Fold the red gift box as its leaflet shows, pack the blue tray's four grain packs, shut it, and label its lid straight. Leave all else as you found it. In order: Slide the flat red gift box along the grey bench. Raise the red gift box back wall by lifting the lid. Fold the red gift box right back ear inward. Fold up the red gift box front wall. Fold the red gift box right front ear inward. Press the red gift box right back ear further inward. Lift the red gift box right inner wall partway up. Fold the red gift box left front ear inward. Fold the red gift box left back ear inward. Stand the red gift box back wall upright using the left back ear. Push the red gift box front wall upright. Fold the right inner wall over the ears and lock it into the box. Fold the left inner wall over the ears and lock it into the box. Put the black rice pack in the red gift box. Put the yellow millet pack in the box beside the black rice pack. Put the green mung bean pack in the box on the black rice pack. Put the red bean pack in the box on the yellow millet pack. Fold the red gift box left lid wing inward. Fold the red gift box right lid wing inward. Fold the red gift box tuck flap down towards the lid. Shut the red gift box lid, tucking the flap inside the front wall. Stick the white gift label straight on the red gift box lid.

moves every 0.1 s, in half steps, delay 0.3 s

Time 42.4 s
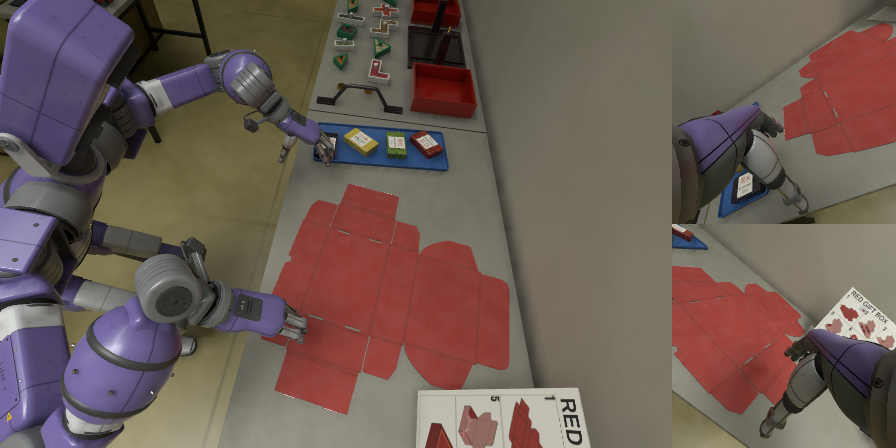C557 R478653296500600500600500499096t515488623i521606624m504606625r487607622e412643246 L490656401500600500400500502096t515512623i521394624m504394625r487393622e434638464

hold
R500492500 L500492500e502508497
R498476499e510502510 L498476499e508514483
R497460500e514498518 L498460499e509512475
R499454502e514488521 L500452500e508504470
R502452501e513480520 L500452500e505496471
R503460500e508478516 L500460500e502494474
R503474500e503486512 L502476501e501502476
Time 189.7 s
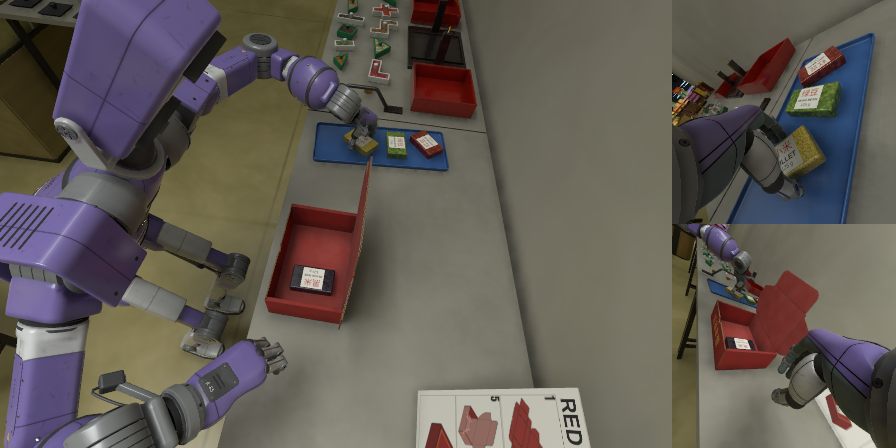C557 R476646277521596518573473562025t515527625i521567625m504567625r487567621e400658240 L531681449494599511430503429074t515497624i521409626m504409625r487409621e457631473

Lt500488500i500511500m500512500r500512500
Lt500501500i500507500m500503500r500501500
Lt499495500i500500499m500499500r501500500
Lt499489500i500501500m500499500r501500500
Lt500485499i500502500r500502500
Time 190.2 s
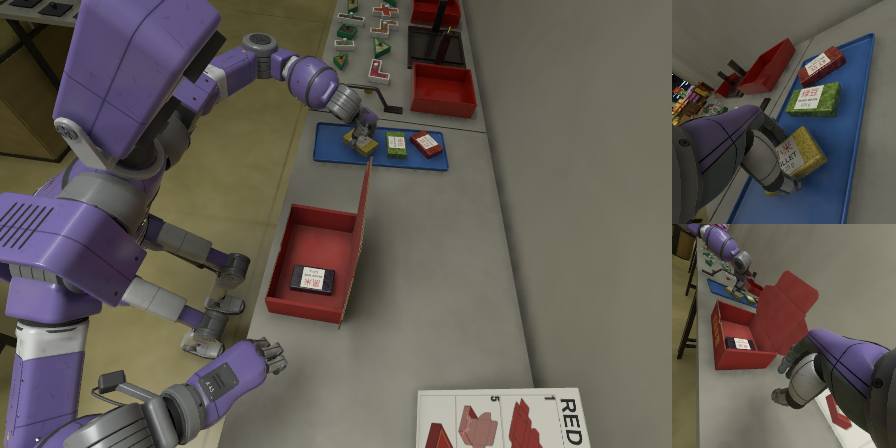C557 R476646277521596518573473562025t515527625i521567625m504567625r487567621e400658240 L531681449494599511430503429056t516491625i521419626m504420625r487421621e457631473

L500494500t500488499i500504500m500502499r500502500
L500462500t500488498i500507499m500505499
L501430498500502500500t500489499
L498420493500508500500
L491436486500514500500t500488499
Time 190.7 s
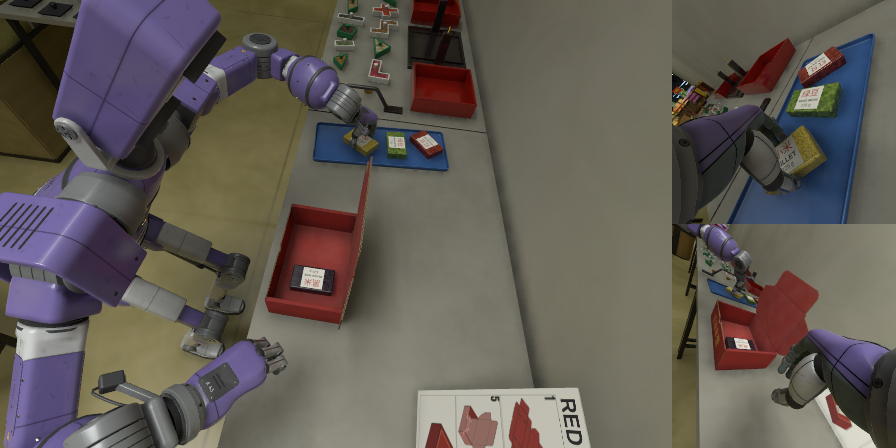C557 R476646277521596518573473562025t515527625i521567625m504567625r487567621e400658240 L531680449493599511430503428056t515488625i521417626m504417625r487419622e457631473

L485456476500524500500
L482474468502532501500
L480484467500538500500
L478488463500540500500
L478490463500538500500
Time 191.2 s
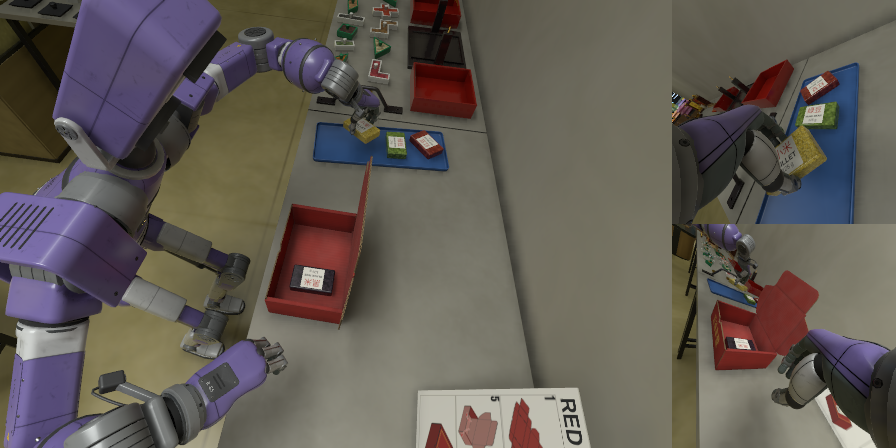C557 R476646277521596518573473562025t515527625i521567625m504567625r487567621e400658240 L529664446495599512421504439056t515489624i521418625m504418625r487419622e456628474

L478490463500538500500
L479490461499540502500
L478490460499540502500
L479490459499538502500
L478492456498538499500
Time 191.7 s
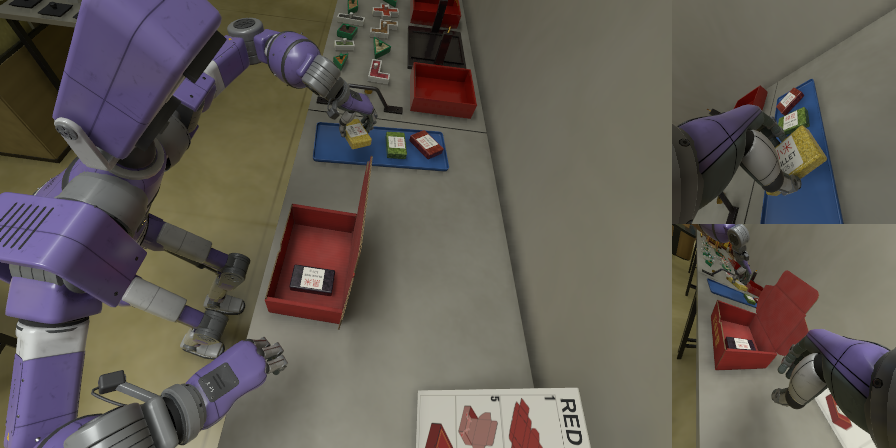C557 R476646277521596518573473562025t515527625i521567625m504567625r487567621e400658240 L524661436500599513405504470056t515489624i521418625m504418625r487419622e449624477

L480492454498538499500
L480494454500538500500
L479494451499538502500
L478496450499538502500
L479496449500540500500
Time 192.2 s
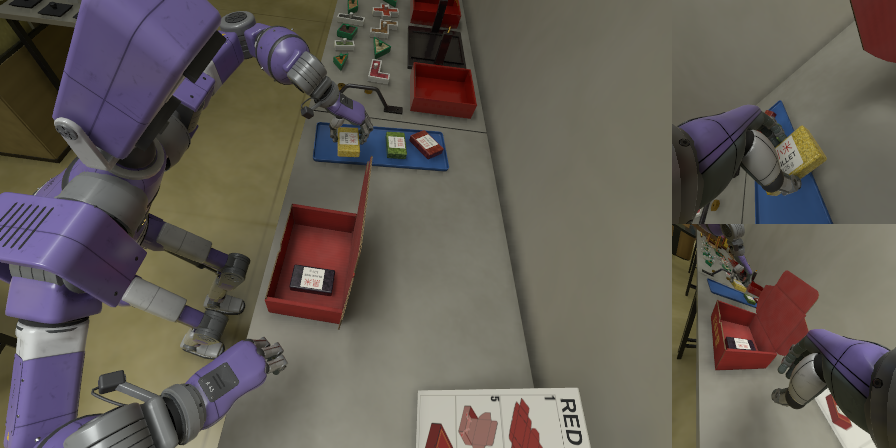C557 R476645277521596518573473562025t515527625i521567625m504567625r487567621e400658240 L518659424504599512400504505056t515489624i521418625m504418625r487419622e445621478

L480498447500540500500
L481498445500538500500
L480496444499540502500
L480496447499538502500
L480496447498538499500e520504493
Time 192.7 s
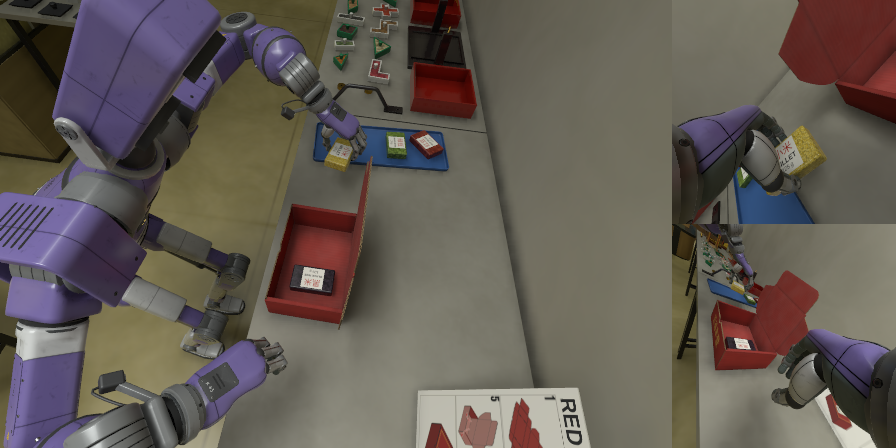C557 R476645277521596518573473562025t515527625i521567625m504567625r487567621e400658240 L513658411508599510408503540056t515489624i521418625m504418625r487419622e445621478

L479498446500540500500
L480496447500540500500
L481498445499538502500
L483498444499538502500
L484498442500538500500
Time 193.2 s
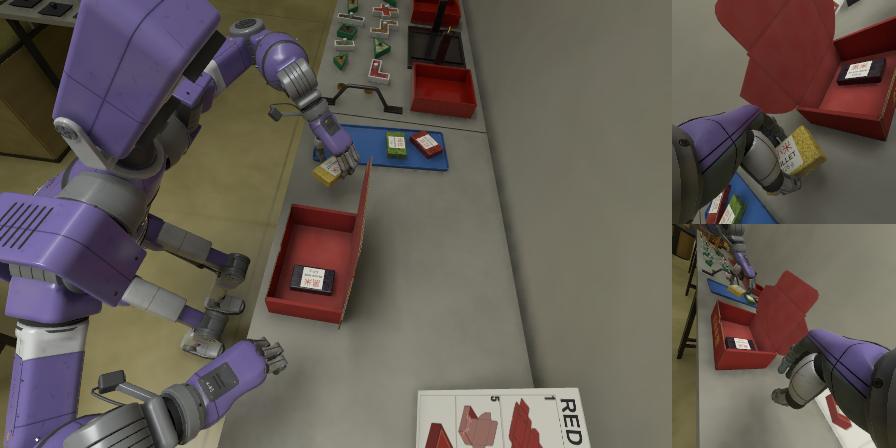C557 R476645277521596518573473562025t515527625i521567625m504567625r487567621e400658240 L508657396511599507428503570056t515489624i521418625m504418625r487419622e451624476

L485498441500540500500
L486500439500540500500
L487500437499538502500e551516463
L489500436497538500500e552514455
L490500434498538499500e555516449
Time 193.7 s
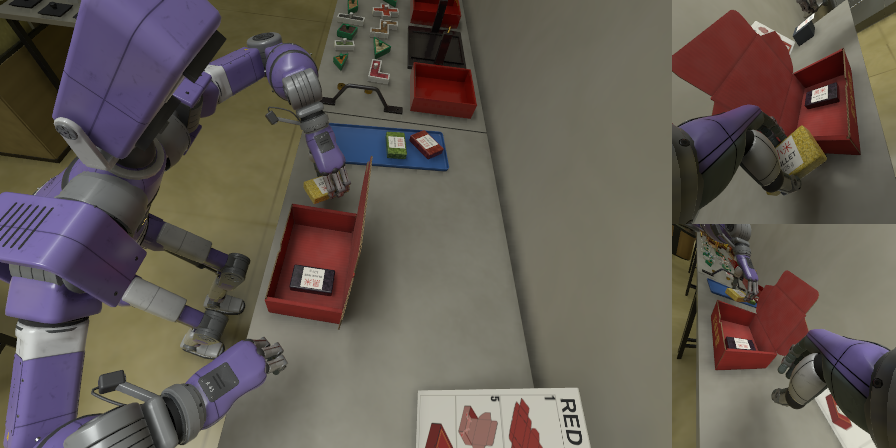C557 R476646277521596518573473562025t515527625i521567625m504567625r487567621e400658240 L504657381513599503457503590056t515489624i521418625m504418625r487419622e462629470

L491500436500538500500e554518446
L493500434500538500500e553514440
L491502436500538500500
L492504438498534499500
L494520452498526499500
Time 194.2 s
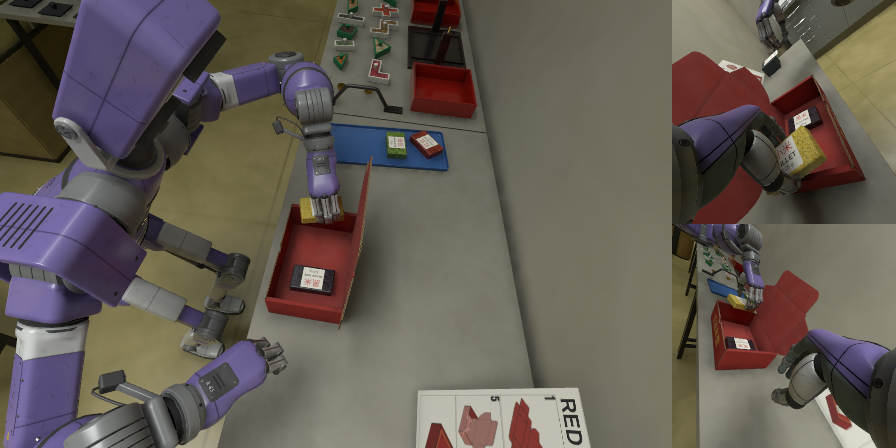C557 R476646277521596518573473562025t515527625i521567625m504567625r487567621e400658240 L501657364512599498491503600056t515489624i521418625m504418625r487419622e476633458

L496536472500516500500
L499530489
L501512498500502500500
hold
L499498502
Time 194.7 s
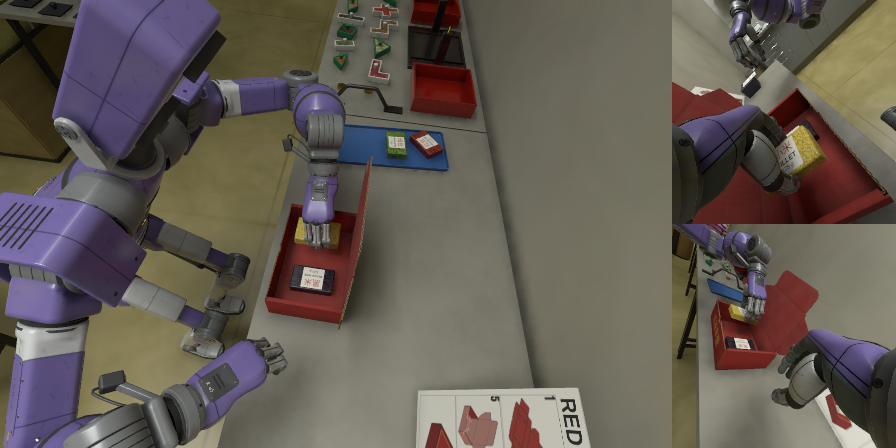C557 R476646277521596518573473562025t515527625i521567625m504567625r487567621e400658240 L499662351512599495515503599056t515489624i521418625m504418625r487419622e485638446

L499504502
L500528500
L501554498
L500568500
L500566500
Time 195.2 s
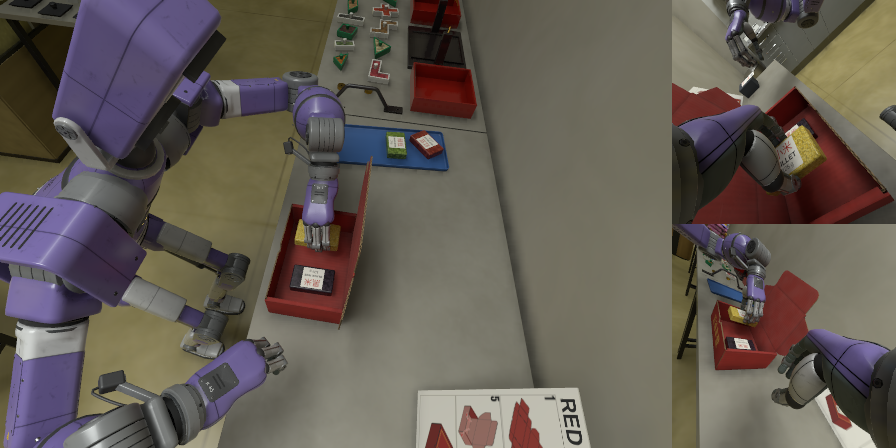C557 R476645277521596518573473562025t515527625i521567625m504567625r487567621e400658240 L500664351512599495515503599056t515489624i521418625m504418625r487419622e485639446

L498552499
L500532500t500491499i499504500m500503499
L500516500t500497500i500501500m500501500r500501500
Lt500501500i500499500m500499500r500499500
Lt500501500m500499500r500498500
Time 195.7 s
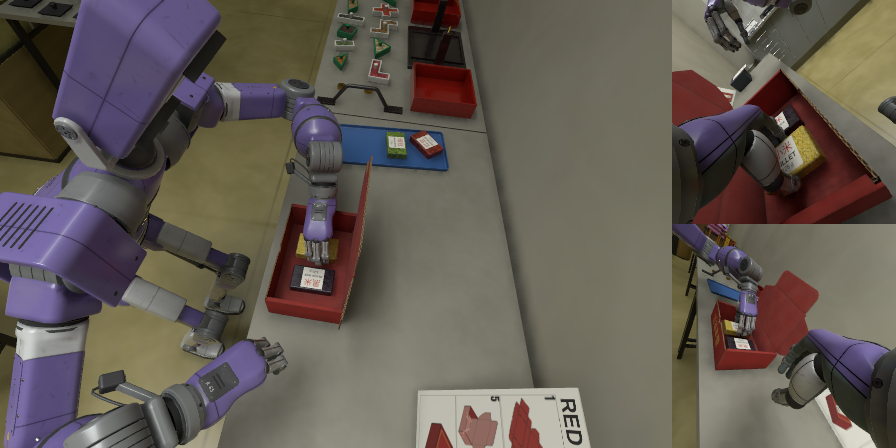C557 R476646277521596518573473562025t515527625i521567625m504567625r487567621e400658240 L500679351512599495515503599056t515489624i521418625m504418625r487419622e482646447

Lt500502500i500498500m500498500r500497500
Lt500502500i500497500m500497500r500497500
Lt500504500i500495500m500495500r500494500
Lt500503500
Li500498500m500498500
hold
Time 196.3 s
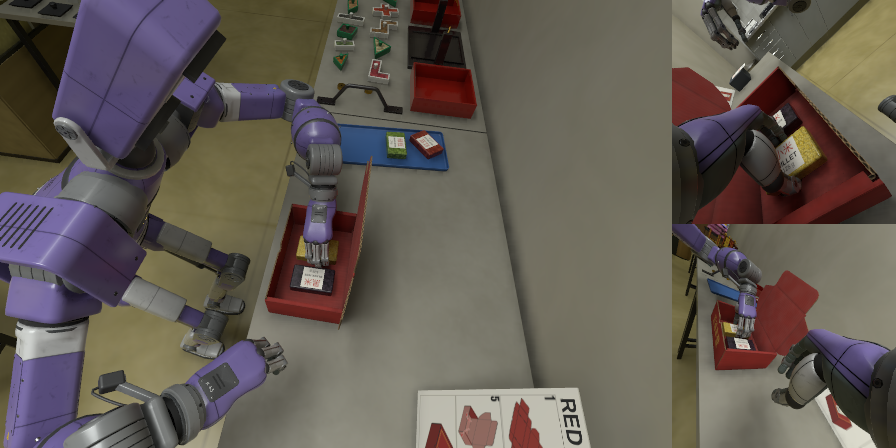C557 R476646277521596518573473562025t515527625i521567625m504567625r487567621e400658240 L500681351512599495515503599061t515492624i521416625m504416625r487416622e481647447

L500494500
L500458500e510476500
L500420500e518458496
L501404506500496500500
L501412516500492500500
